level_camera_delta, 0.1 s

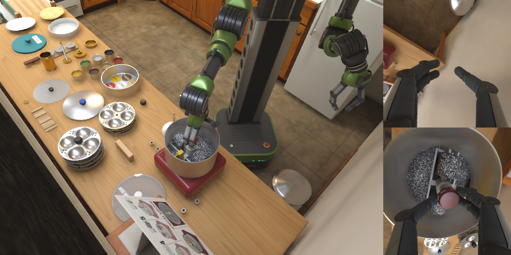R 50 838 592, -9 98 -18, -41 -20 -89, 34, tips 0 -24 145, 12 25 147, -12 27 147. L 607 726 682, -9 94 -34, 97 1 -22, 28, tips 0 23 146, 12 -23 147, -12 -22 146. Base. Camera 1064, 4 79 61, 100 -5 0

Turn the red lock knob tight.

R500500498499577484485t500508498i500493498m500492499 L500500500500500500499t500500500i500500500 B500500500
